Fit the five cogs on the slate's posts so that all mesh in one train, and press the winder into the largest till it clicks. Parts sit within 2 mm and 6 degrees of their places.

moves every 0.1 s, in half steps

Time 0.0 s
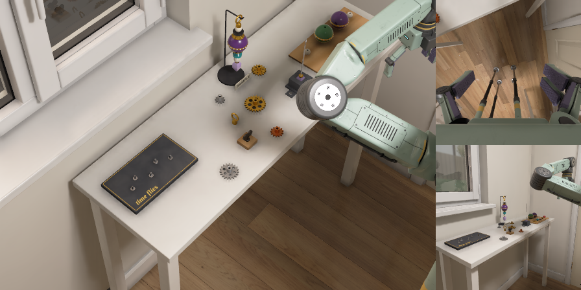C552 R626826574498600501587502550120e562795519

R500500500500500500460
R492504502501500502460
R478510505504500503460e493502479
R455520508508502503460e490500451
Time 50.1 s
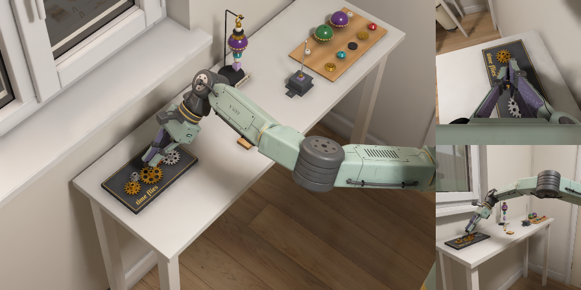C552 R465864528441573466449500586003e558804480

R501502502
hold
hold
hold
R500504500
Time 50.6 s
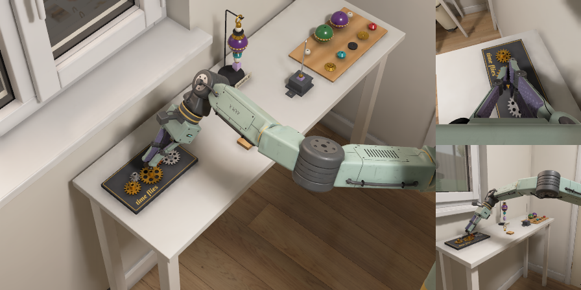C552 R466864528441573466449500586003e558804480

R500510500498500501500
R500512500
R502510499
R501508497
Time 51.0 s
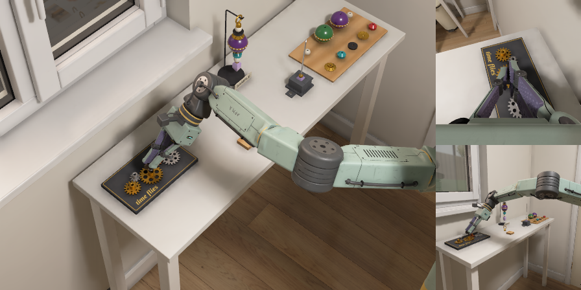C552 R466866528441573465449500586003e558805481

R499508498
hold
hold
hold
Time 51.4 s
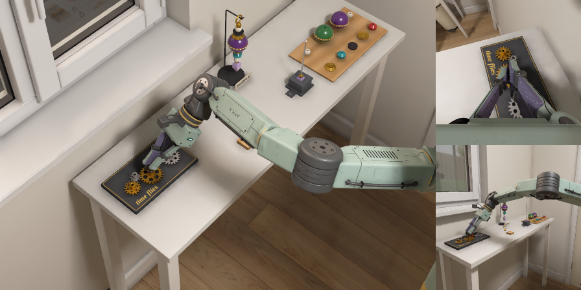C552 R466867528441573465449500586003e558806481

R498504501
R497510499
R496514497
R496516497
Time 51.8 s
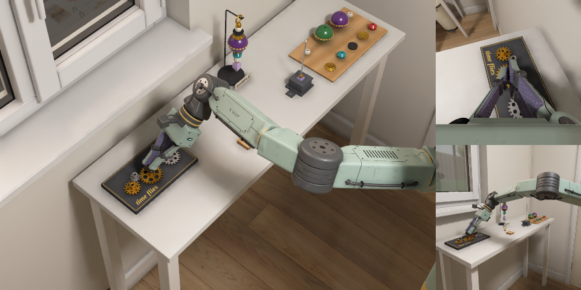C552 R466867528441573465449500586003e558806481

R496520497
R494524497
hold
hold
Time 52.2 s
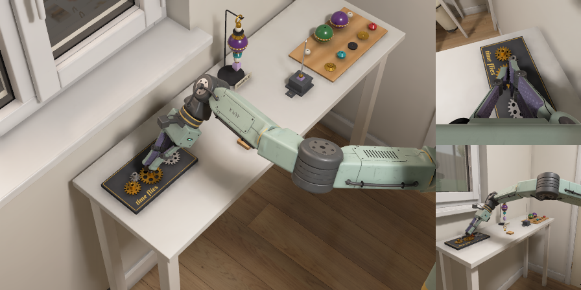C552 R465868528441572465449500586003e558806481

hold
hold
R496514497
R499508498
R500504500
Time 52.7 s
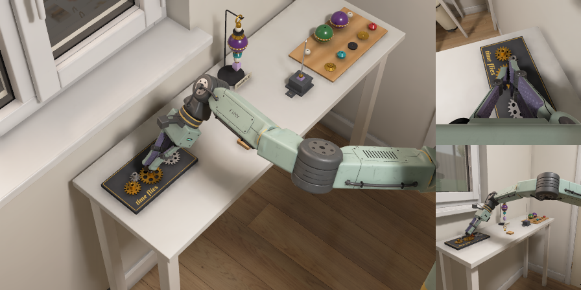C552 R465868528441573465449500586003e558806481

R502500499
R502498499
R500496500
hold
hold
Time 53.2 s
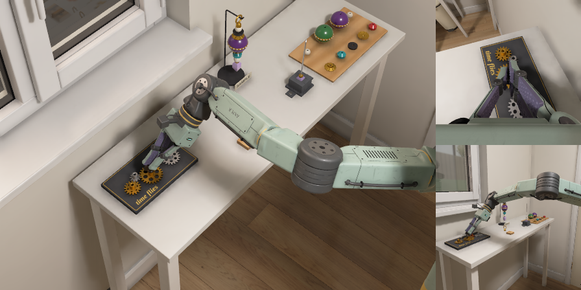C552 R465867528441573465449500586003e558806481

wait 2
R500502500
hold
R500502500500500500516
hold
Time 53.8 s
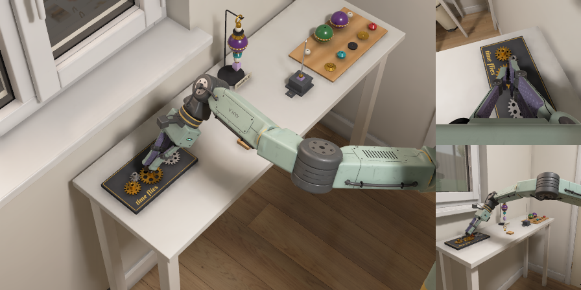C552 R465868528441573465449500586007e558806481

hold
hold
hold
hold
R503498501500500500518
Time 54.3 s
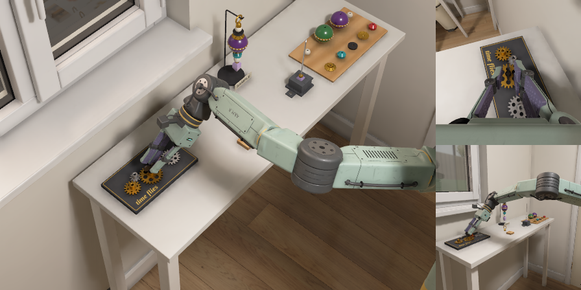C552 R465868528441573465449500586022e558806481

R509488504
R514476509
R524464515
R535456520
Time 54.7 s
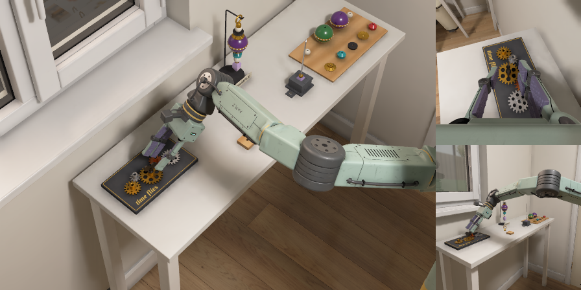C552 R468864529441573465449500586039e559803480

R546446528e507478496
R553442531e504488495
R552446529e505484502
R545454526e504490503
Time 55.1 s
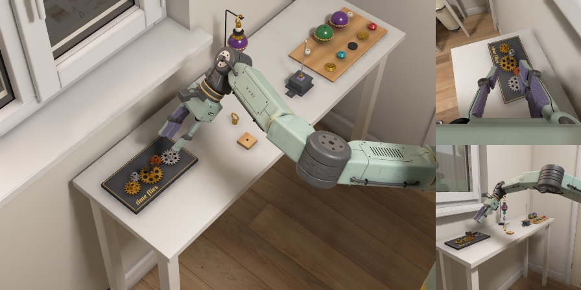C552 R480851536441573465449500586040e561798479

R534464521e498504501
R521478514e496506502
R510490506
hold
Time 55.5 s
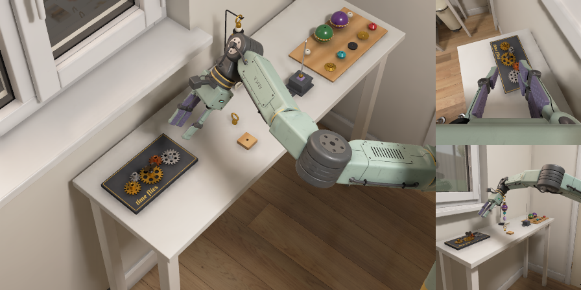C552 R485845539441573465449500586040e560798479

hold
hold
hold
hold
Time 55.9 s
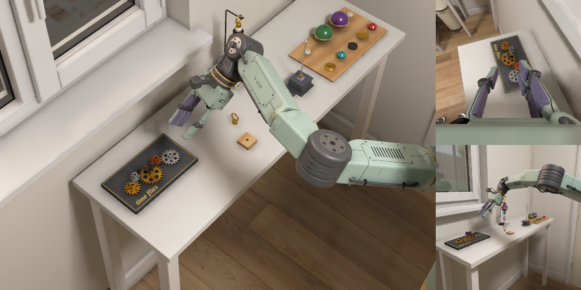C552 R485845539441573465449500586040e560798480

hold
hold
hold
hold
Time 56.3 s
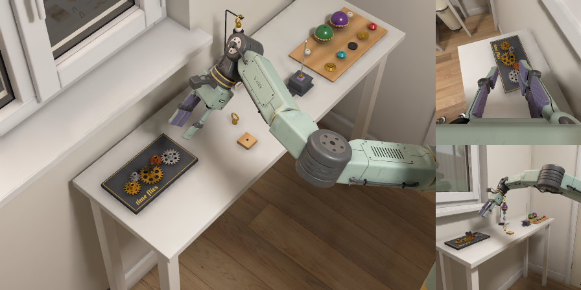C552 R485845539441573465449500586040e560798480

done
